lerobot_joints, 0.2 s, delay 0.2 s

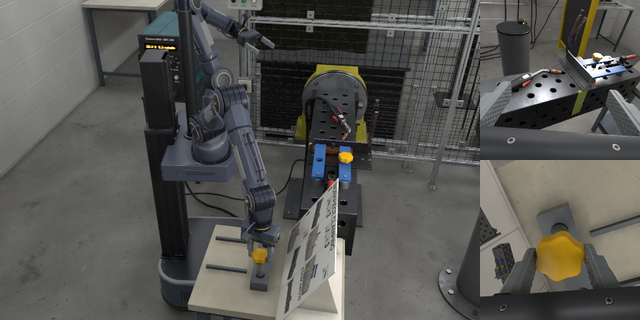R joints 54 33 -16 79 1 50 -135, 266 -661 123, 0 0 -100, -93 37 0, 53. L joints 32 -24 -34 123 48 85 65, 262 337 427, 76 -57 -30, -58 -81 6, 110. Torso joints 521. Base. Camera 277 -1718 1177, -5 83 -55, 100 5 -2
{"right_j1.pos": 54.2, "right_j2.pos": 33.2, "right_j3.pos": -15.8, "right_j4.pos": 78.8, "right_j5.pos": 0.8, "right_j6.pos": 50.5, "right_j7.pos": -134.5, "right_grip.pos": 48, "left_j1.pos": 32.1, "left_j2.pos": -24.0, "left_j3.pos": -34.1, "left_j4.pos": 122.8, "left_j5.pos": 48.5, "left_j6.pos": 84.8, "left_j7.pos": 64.5, "left_grip.pos": 100, "t1.pos": 520.5, "forward.pos": 0.0, "left.pos": 0.0, "turn_left.pos": 0.0}

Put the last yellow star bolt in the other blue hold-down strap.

{"right_j1.pos": 52.0, "right_j2.pos": 25.6, "right_j3.pos": -13.0, "right_j4.pos": 81.1, "right_j5.pos": -4.0, "right_j6.pos": 56.0, "right_j7.pos": -144.6, "right_grip.pos": 39, "left_j1.pos": 32.1, "left_j2.pos": -24.0, "left_j3.pos": -34.2, "left_j4.pos": 122.8, "left_j5.pos": 48.5, "left_j6.pos": 84.8, "left_j7.pos": 64.5, "left_grip.pos": 100, "t1.pos": 520.6, "forward.pos": 0.2, "left.pos": 0.0, "turn_left.pos": 0.0}
